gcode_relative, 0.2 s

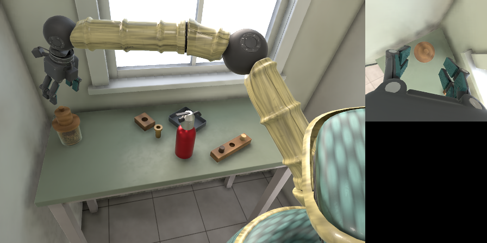R 824 286 1075, 29 20 -94, 56 -83 0, 78. Camera 76 260 1560, 63 -39 -67, -46 -88 8

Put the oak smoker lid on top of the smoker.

G91 G1 X-2.5 Y-1.3 Z3.6
